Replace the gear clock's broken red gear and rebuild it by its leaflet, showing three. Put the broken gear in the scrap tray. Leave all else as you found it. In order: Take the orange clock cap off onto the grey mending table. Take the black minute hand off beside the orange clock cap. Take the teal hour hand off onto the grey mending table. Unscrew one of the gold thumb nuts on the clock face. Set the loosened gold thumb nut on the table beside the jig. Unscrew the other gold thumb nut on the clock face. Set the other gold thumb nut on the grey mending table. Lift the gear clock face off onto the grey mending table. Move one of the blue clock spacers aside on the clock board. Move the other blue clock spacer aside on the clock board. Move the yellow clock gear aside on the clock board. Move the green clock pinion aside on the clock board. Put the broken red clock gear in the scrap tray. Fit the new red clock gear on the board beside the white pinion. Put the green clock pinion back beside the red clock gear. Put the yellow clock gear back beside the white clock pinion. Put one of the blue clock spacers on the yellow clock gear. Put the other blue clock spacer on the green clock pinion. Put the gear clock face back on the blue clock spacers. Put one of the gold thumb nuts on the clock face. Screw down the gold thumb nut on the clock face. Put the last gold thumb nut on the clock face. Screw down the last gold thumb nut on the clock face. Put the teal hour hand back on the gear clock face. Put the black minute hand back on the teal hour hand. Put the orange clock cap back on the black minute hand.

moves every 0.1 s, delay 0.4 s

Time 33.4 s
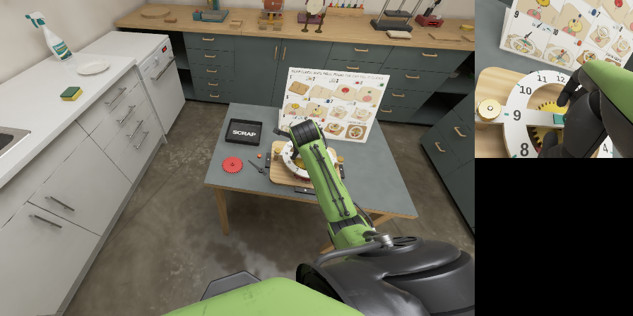C553 R561642367500600500561500579024t516520606i517574608m506544574r490540566e572623283

R508520500
R503516499500498500500
R500509499
hold
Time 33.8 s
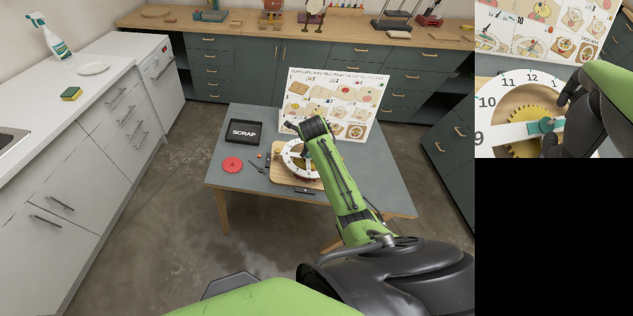C553 R572643368500600500575500566024t516520606i517574608m506544574r490540566e577619285

hold
hold
R500502500500499500500
R500504500t500504500i500496500
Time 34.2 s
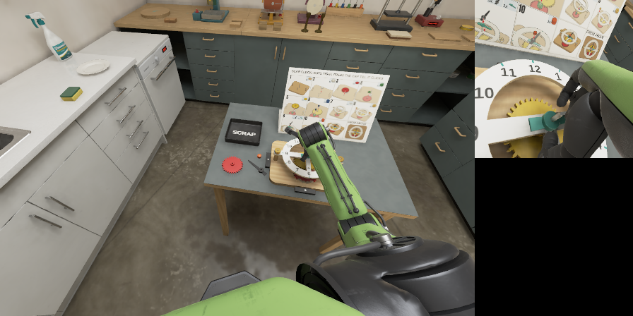C553 R573649368500600500574500568024t516520606i517574608m506544574r490540566e577620283

R500506500500499500500t500505500i500495500
R500506500500499500500i500495500
R500504500500499500500t501503500i501495500
Ri501495500
Ri501495500
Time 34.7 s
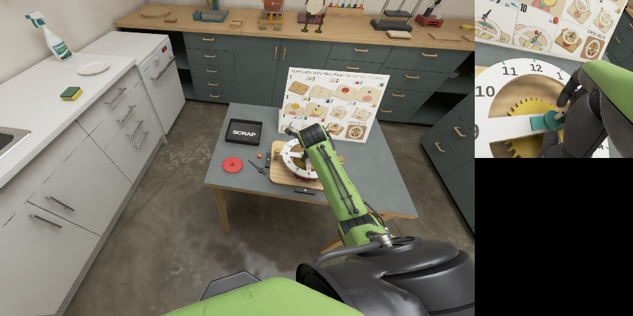C553 R573650368500600500573500568021t516522606i517572608m506544574r490540566e577620282

Rt500502500i500497500
Rt500503500i500500499
Rt500504500
Rt500504500
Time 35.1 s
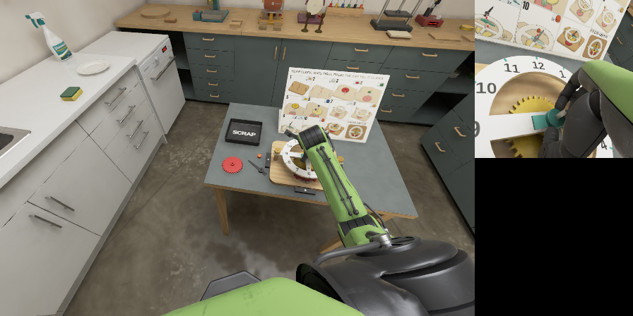C553 R573651368500600500572500569014t517526606i518566608m506544574r490540566e577621282

hold
Rt500499499i500498499
Rt500502498i500495498m500500498r500500498
Rt501505497i501492497m500500497r500500497
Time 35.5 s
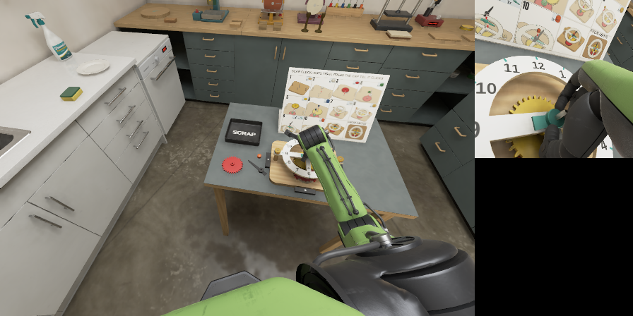C553 R573651368500600500572500569011t517529606i518566608m506544574r490540566e577621282

Rt501506498m500500497
Rt501507498i501493498m500500497r500500497
Rm500500497r500500497
Rm500500497
